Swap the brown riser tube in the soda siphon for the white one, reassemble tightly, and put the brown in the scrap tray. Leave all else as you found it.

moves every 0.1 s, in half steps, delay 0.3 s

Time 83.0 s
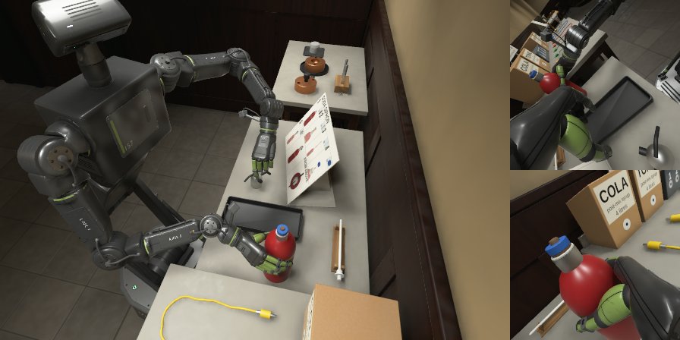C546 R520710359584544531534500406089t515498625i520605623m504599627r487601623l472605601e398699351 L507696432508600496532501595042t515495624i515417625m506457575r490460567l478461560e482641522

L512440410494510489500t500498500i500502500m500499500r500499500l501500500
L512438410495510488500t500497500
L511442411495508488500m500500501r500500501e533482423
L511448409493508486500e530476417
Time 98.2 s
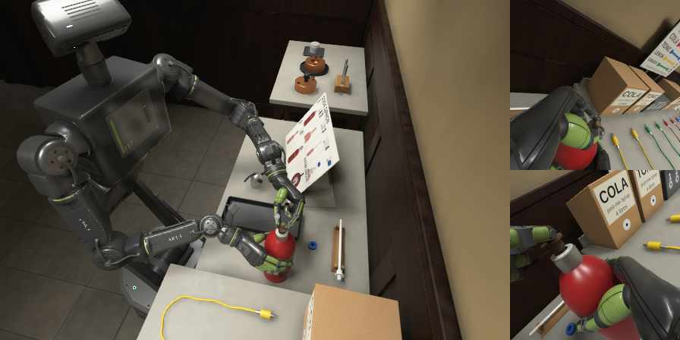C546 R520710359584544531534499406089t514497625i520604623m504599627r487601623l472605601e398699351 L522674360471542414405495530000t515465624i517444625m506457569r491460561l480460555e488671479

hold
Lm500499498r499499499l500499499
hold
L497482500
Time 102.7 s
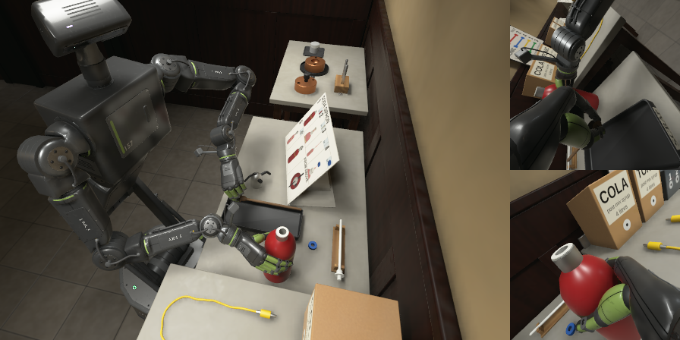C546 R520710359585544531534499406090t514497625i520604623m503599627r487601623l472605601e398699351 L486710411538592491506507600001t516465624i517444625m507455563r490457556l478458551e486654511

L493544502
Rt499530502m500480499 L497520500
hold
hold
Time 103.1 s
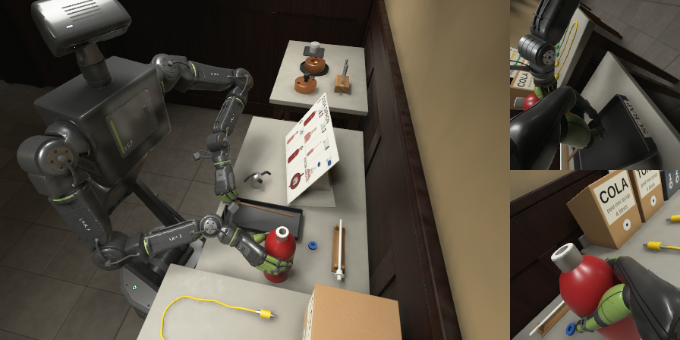C546 R520710359585544531534499406090t515497625i520604623m503599627r487601623l472605601e398699351 L481722415541591491515502599001t516465624i517444625m507455563r490457556l478458551e483657513

hold
hold
L498498496
L498498496501500498500
hold
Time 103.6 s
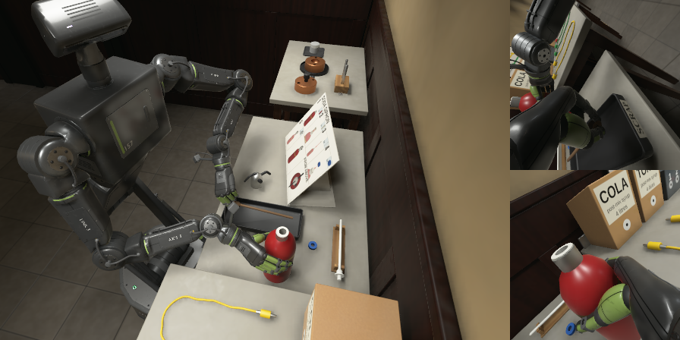C546 R520710359584544531534499406090t514497625i520605623m504600627r487601623l472605601e398700351 L481723415541591491515503599001t516465624i517444625m507455563r490457556l478458551e483658513

hold
hold
L503516500500502500500
L507534501500504500500
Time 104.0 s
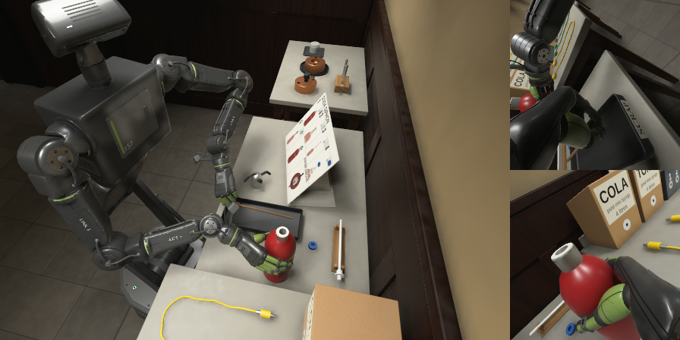C546 R520710359584544531534499406090t514497625i520605623m504600627r487601623l472605601e398700351 L481723414542591492515502599001t516465624i517444625m507455563r490457556l478458551e483658512

L504540501
L500538500
L498536499
L497532500t502489496i501510496
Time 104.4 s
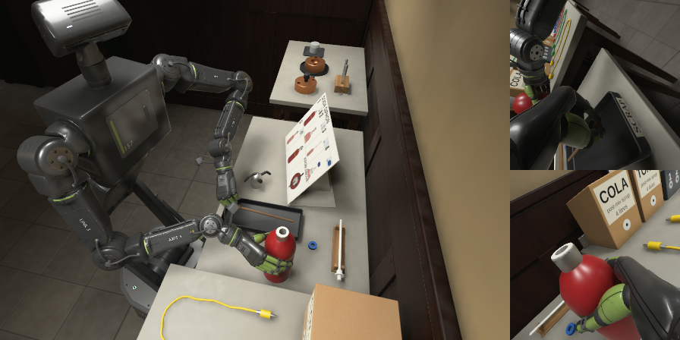C546 R520710359584544531534499406090t514497625i520605623m504600627r487601623l472605601e398700351 L482728414541591491517502599001t516465624i517444625m507455563r490457556l478458551e483659512

L497518500t501496499i500504499
Lt500501500i500499500
Lt500503500i500497500
Lt500505500i500495500
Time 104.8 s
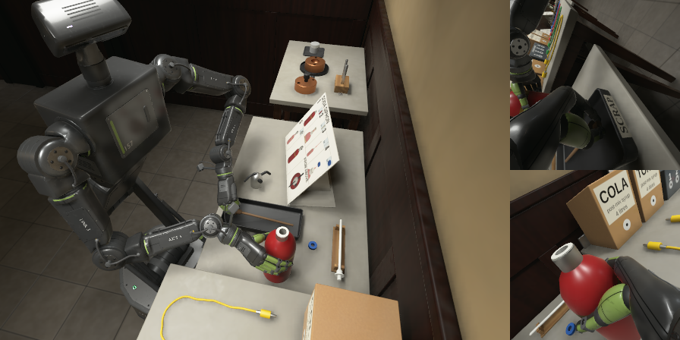C546 R520710359584544531534499406090t514497625i520605623m504600627r487601623l472605601e398700351 L482736415541591491517502599001t516465624i517443625m507455563r490457556l478458551e481663511

L498498499t500511500i499488500m500502503r500502503l500501504
Lt499508500i498490500m500501503r500503504l500501503
Lt499505500m500501507r500501505l501502506
Lt499500500i499499500m500500506r500501503l500500503
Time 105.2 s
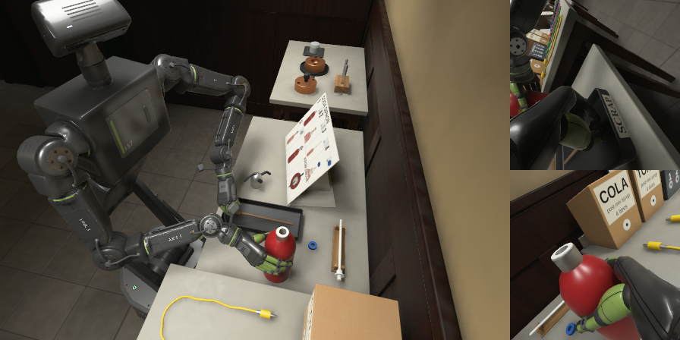C546 R520710359584544531534499406090t514497625i520605623m504600627r487601623l472605601e398700351 L482736415541591491517502599007t516469624i517439625m507455563r490457556l478458551e481664511

Lm500500506l500500503
Lm500499503r500500502l500500502
Lm500500502r500500502
L498496499m500500502
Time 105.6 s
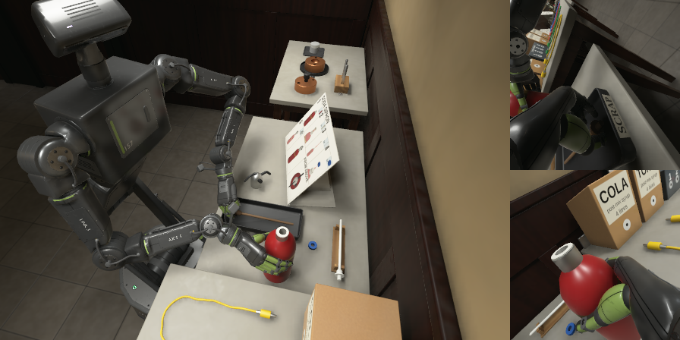C546 R520710359584544531534499406090t514497625i520605623m504600627r487601623l472605601e398700351 L482736414541591491517502599017t515476624i515431626m507456570r490459561l478460556e481664511

Lr500500502l500500501
Lr500500502
hold
Lr500500502l501501501
Rt499522502i501495502m499485500r501493501 L497494500
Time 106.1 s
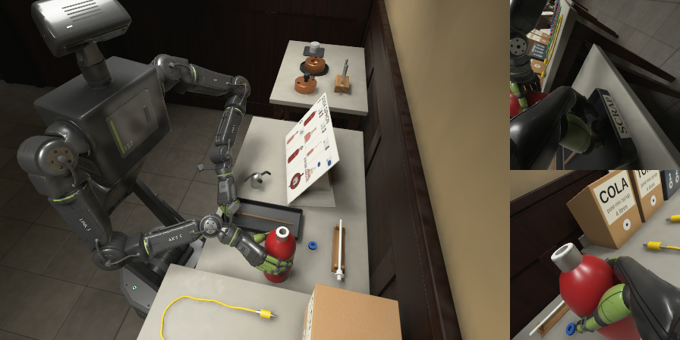C546 R520710359584544531534499406090t514497625i520605623m504600627r487601623l472605601e398700351 L482736414541591491517502599016t515475624i515431626m507456573r490460564l478460559e481664511

Rt499507501i500498500m500495500r500498501 L493468502
Rt500499500i500501500m500501500r500501500l500501499 L493440505500498500500
Rt500497500i500503500m500503500r500503499l500503498 L509424508500488503500
Rt500496499i500504500m500505499r500505498l500506496 L529422512499478504500
Rt500486494i500515492m500518490r500515491l499513490 L548426518500470506500
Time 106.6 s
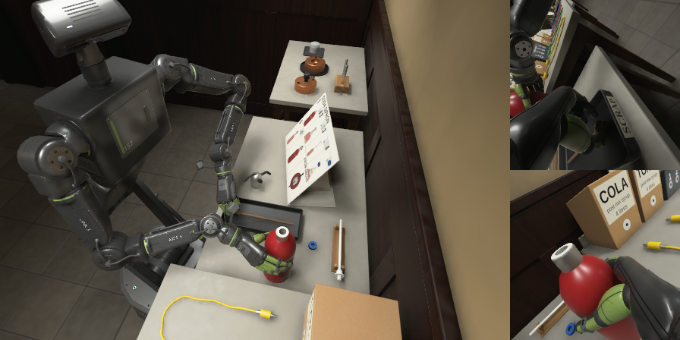C546 R520710359584544531534499406091t514496625i520605623m504600627r487602623l472605601e398700351 L482731415541591491517502599016t515475624i515431626m507456573r490460566l479461560e481663512

Rt501478487i501514490m500520488r500519489l498514488 L561432521500464506500e510456516
Rt500478486i501515489m500514491r500513492l499508492 L567434524499462507500
R493496499t500491494i501504497l501501499 L567434524499462507500
R473484492t500500499i500498501l501498503 L564434524500462506500
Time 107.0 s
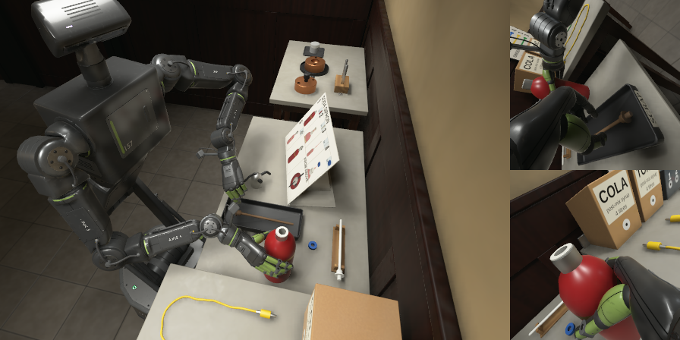C546 R520710359584544531534500406096t514485622i520616619m504611622r487612618l471615594e398699351 L489716418539592498499503600016t515475624i515431626m507456573r490460566l479461560e482655516

R449472482 L561436527500462506500
R429462472t500502501i500497502 L556438533499462507500
R418456469r501501500e433494455 L551442539499462507500
R421446471e439488452 L544444547502462507500
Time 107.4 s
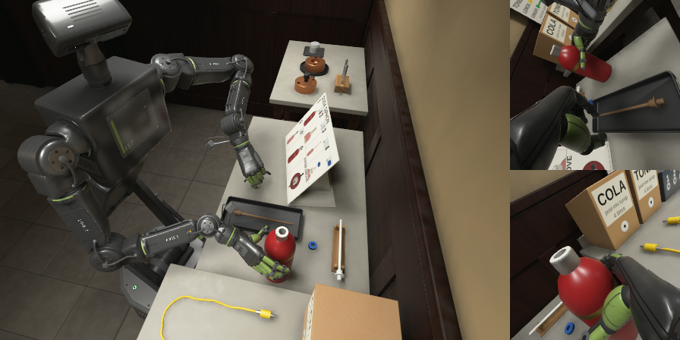C546 R516708358584544531534500406096t515472614i521622613m504621616r487621612l471619591e396700350 L504702424533594507471503596016t515475624i515431626m507456573r490460566l479461560e483646519

R433440473e453484456 L539448553502462507500
R453442481e472484465 L532454560500462506500
R469450487e487488473 L526456565500462506500
R484468494e498494485 L519458572500462506500
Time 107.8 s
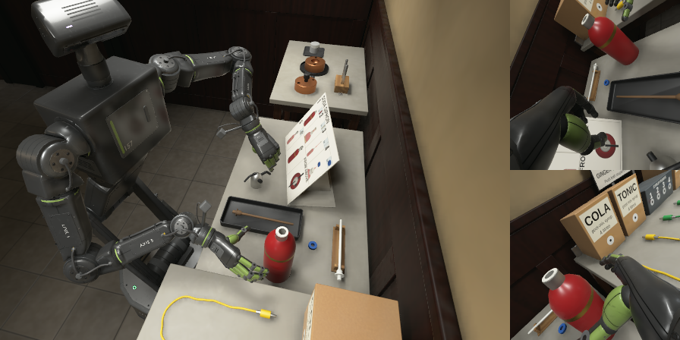C546 R500698352584544531534500406096t515473614i521621615m504621616r488622612l471618591e383699341 L514690434524596515445501584016t515475624i515431626m507456573r490460566l479461560e482639523

Re500498494 L514462578499462507500
L509464584499462507500
L502468589501462508500
L499468589502462507500
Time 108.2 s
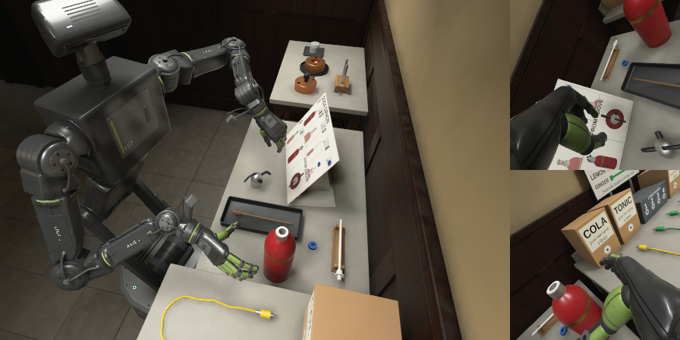C546 R495690350584544531535500406096t515473614i521621615m504621616r488622612l471618591e379696336 L519681449515597520424499565016t515475624i515431626m507456573r490460566l479461560e477633529

L501470591502462507500
L501470591499462507500
L501468594499462507500
L499468592502462507500
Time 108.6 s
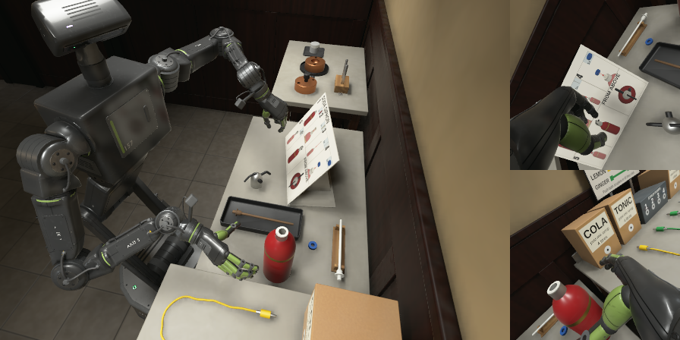C546 R495690350584544531535500406096t515473614i521621615m504621616r488622612l471618591e379696335 L519674469503598522409494540016t515475624i515431626m507456573r490460566l479461560e466627538

L501468591502462507500
L502468589499464507500
L500470588499464507500e465496512
L499474574500470506500
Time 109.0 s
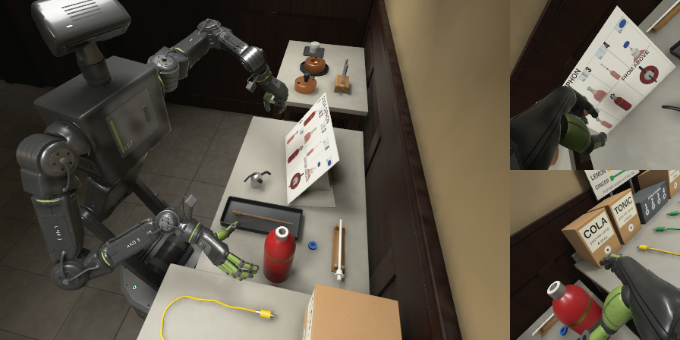C546 R495690350584544531535500406096t515473614i521621615m504621616r488622612l471618591e379696335 L519668489492598520401489513016t515475624i515431626m507456573r490460566l479461560e455622544

L498480554502478504500
L498488527503488503500
L499496507
hold
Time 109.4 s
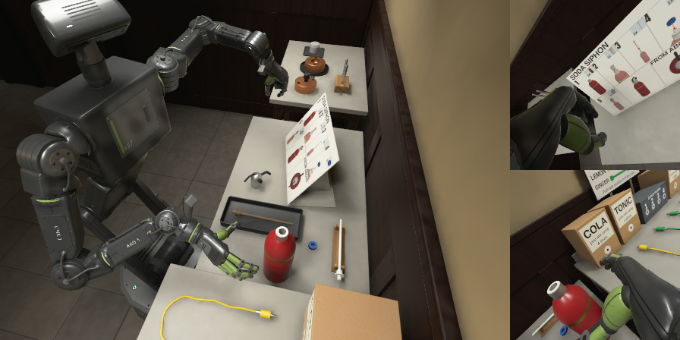C546 R495690350584544531535500406096t515473614i521621615m504621616r488622612l471618591e379696335 L519663506483597516402484489016t515475624i515431626m507456573r490460566l479461560e447621547

L498498499500500500500
R498498499
hold
hold
R498498496
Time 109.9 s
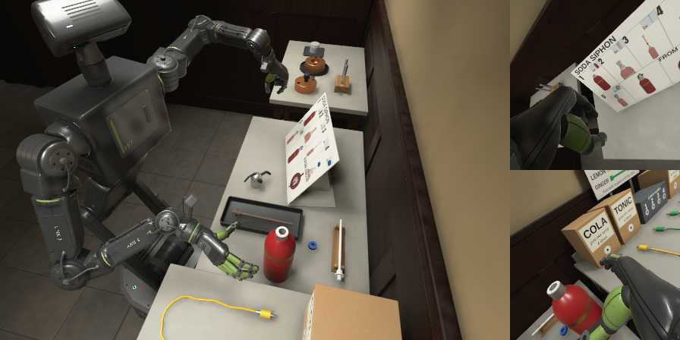C546 R495690350584544531535500406096t515473614i521621615m504621616r488622612l471618591e379696335 L519662509481597516402483486016t515475624i515431626m507456573r490460566l479461560e446620547

hold
R498498496
hold
hold
hold
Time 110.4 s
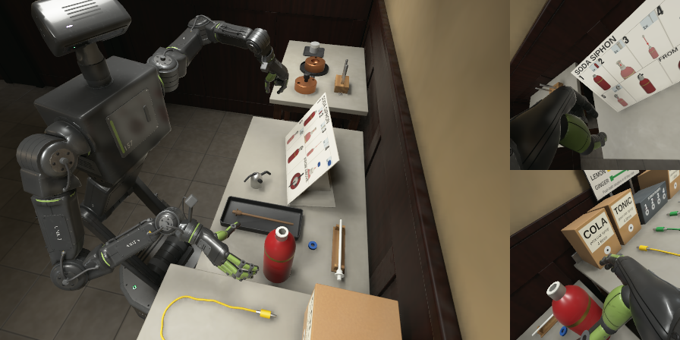C546 R495690350584544531535500406096t515473614i521621615m504621616r488622612l471618591e379696335 L519662509481597516402483486016t515475624i515431626m507456573r490460566l479461560e446620547

B500500498
B500501492
B499503482
B499504473
B499505464
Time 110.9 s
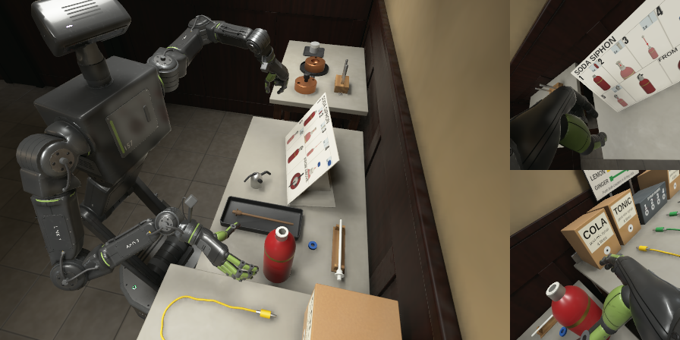C546 R495690349584544531534500406096t515473614i521621615m504621616r488622612l471618591e379696335 L519662508481597516402483486016t515475624i515431626m507456573r490460566l479461560e446620547

B499506456
B498507447
B498508440
B498510434
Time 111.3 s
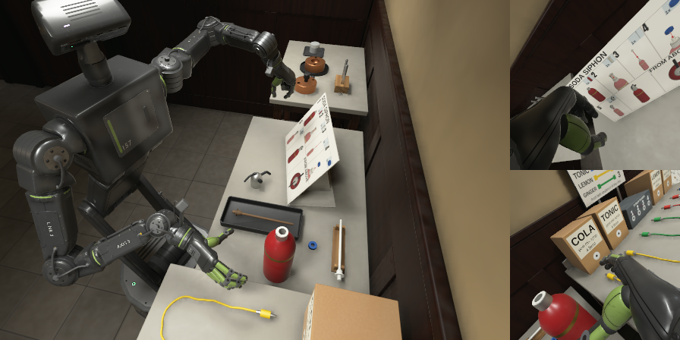C546 R488690342587544523526500403096t515473614i521621615m504621616r488622612l471618591e372696338 L526662499483597517402483495016t515475624i515431626m507456573r490460566l479461560e455620544

B498510430
B498511425
B498511421
B498511419
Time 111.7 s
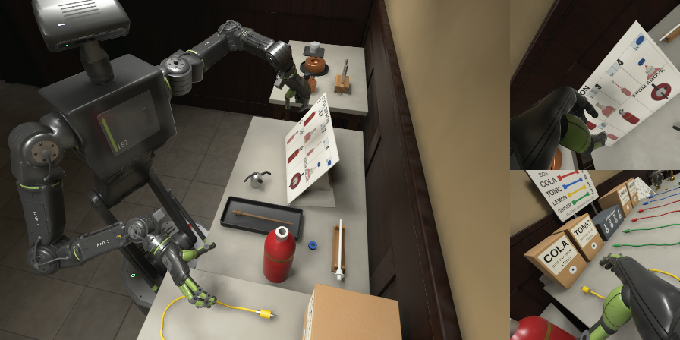C546 R472690329589544507507500400096t515473614i521621615m504621616r488622612l471618591e358696346 L538662476486597520402483513016t515475624i515431626m507456573r490460566l479461560e476620535

B498511418
B498512418
B498512419
B498511421
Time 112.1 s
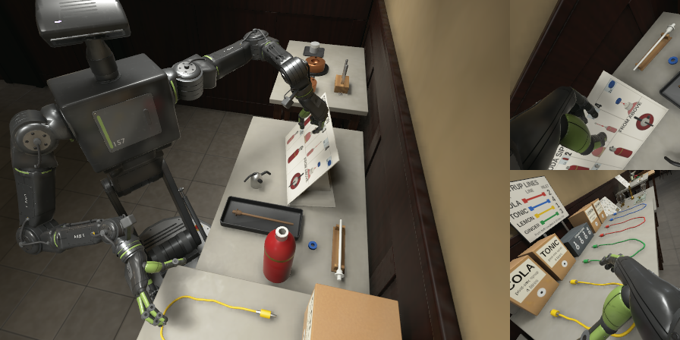C546 R448690318588544485484500401096t515473614i521621615m504621616r488622612l471618591e342696361 L548662445491597523408483536016t515475624i515431626m507456573r490460566l479461560e501620517

L497498500 B498510425
B499510430
B499510435
B498509441
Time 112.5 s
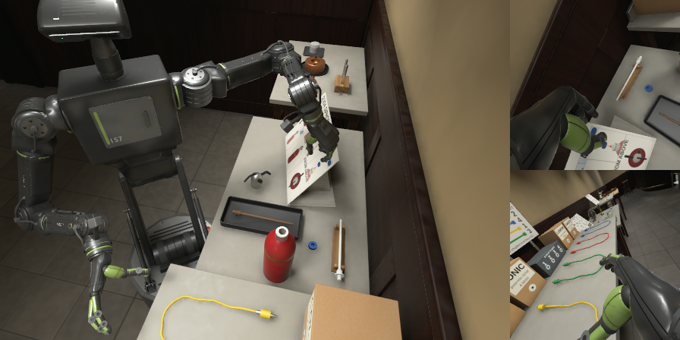C546 R423690312582544465460500408096t515473614i521621615m504621616r488622612l471618591e329696380 L549662412497597524419483557016t515475624i515431626m507456573r490460566l479461560e521620493

B498507447
B499506455
B499505463
B499504473
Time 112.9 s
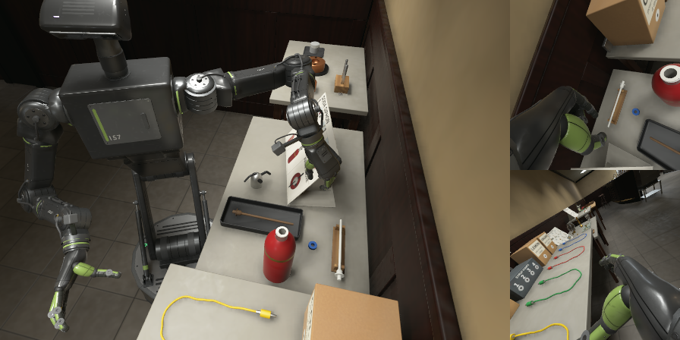C546 R402690312574544450444500417096t515473614i521621615m504621616r488622612l471618591e323696397 L545662385502597525432483571016t515475624i515431626m507456573r490460566l479461560e533621469

B499502482
B500501491
hold
hold
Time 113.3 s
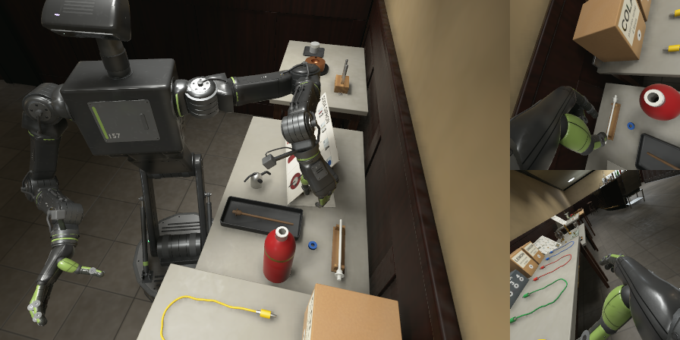C546 R391690314569544442436500423096t515473614i521621615m504621616r488622612l471618591e320696407 L540662372504597524439483578016t515475624i515431626m507456573r490460566l479461560e538621455

L518516492500492500500
L537536482500484500500
L554554475500478500500
L562562469498474499500
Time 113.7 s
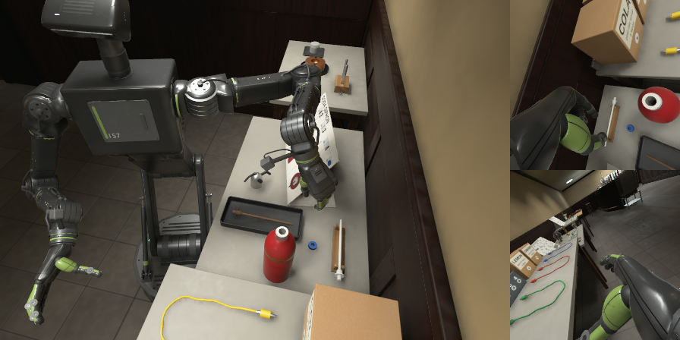C546 R389690314568544442435500424096t515473614i521621615m504621616r488622612l471618591e320696409 L540662371504597524440484578016t515475624i515431626m507456573r490460566l479461560e538620453

L567566466500472497500
L566568467500470497500
L562572469498470499500
L555574471498472499500
